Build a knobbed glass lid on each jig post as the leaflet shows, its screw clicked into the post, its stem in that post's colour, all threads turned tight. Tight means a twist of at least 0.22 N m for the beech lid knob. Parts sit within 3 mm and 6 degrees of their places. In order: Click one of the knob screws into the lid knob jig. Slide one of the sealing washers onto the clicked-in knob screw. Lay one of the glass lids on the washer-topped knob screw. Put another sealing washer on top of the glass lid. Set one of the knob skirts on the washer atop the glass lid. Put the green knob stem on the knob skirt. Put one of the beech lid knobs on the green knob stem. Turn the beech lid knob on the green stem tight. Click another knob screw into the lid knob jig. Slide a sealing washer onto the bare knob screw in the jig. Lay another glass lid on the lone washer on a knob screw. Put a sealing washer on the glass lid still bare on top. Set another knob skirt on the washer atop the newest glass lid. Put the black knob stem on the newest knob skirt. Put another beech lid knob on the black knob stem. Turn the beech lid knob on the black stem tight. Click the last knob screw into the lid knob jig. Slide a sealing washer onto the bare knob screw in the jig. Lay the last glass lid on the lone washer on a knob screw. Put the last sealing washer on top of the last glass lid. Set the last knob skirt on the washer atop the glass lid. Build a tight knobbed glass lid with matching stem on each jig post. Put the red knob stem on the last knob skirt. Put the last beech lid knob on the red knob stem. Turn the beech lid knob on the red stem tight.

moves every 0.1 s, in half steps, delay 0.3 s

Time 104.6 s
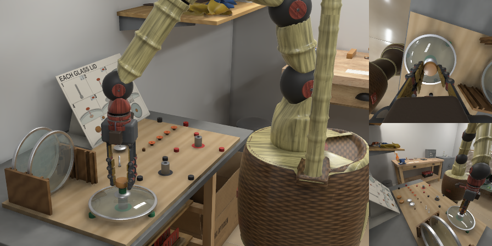C522 R457668559501600500404501528040e525519573

R502498501500614500500
R502498501500614500500
R502498501500614500500
R502498501500614500500
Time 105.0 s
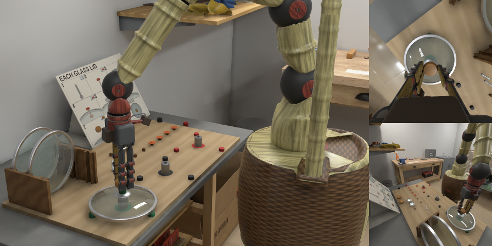C522 R457668559501600500465500594040e525519573

R502498501500612500500
R502498501500612500500
R502498501500614500500
R502498501500614500500
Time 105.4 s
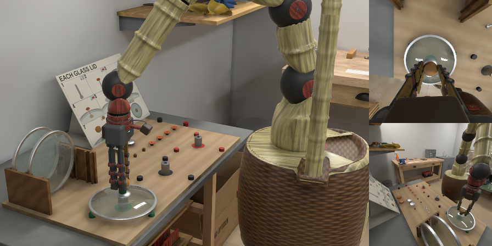C522 R457668559501600500536500593040e525519573

R502498501502614501500
R502498501502614501500
R501498503500614500500
R501496503499614502500
